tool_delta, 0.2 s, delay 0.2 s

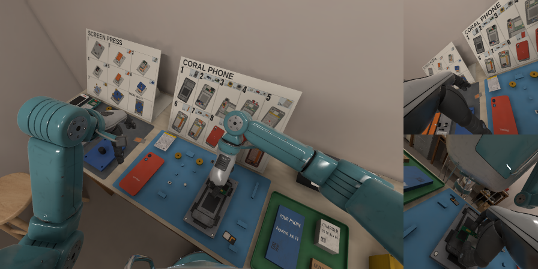R 60 549 222, 2 100 -4, -55 -2 -84, 18, tips 17 24 107, 17 69 107, 6 45 65. L -212 400 293, 0 100 0, 0 0 -100, 96, tips 15 12 123, 21 -106 124, 4 -106 125. Base. Head 0 52. Camera 588, 0 78 62, 100 0 0

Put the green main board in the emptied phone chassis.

R502493516501500493485t500502498i500497499m500500500 L500500500 E501499
